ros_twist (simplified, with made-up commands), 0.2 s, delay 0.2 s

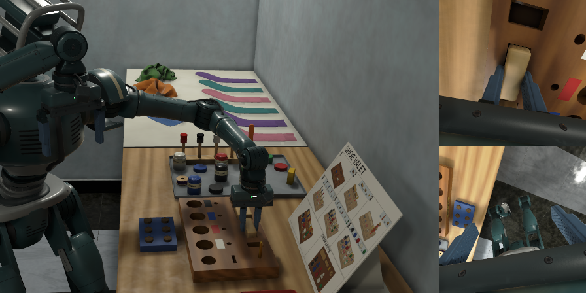R 397 -116 398, 0 0 -100, -10 -100 0, 110. L 501 372 49, 0 1 -100, -62 -78 -1, 27. Base. Camera 1328 -725 859, -61 70 -39, 74 67 5

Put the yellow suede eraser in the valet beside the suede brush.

right_twist: {linear: {x: 0.000, y: 0.000, z: 0.000}, angular: {x: 0.00, y: 0.00, z: 0.00}}
right_gripper: {position: 0.110}
left_twist: {linear: {x: 0.000, y: 0.000, z: 0.000}, angular: {x: 0.00, y: 0.00, z: 0.00}}
left_gripper: {position: 0.060}
cmd_vel: {linear: {x: 0.000, y: 0.000}, angular: {z: 0.00}}
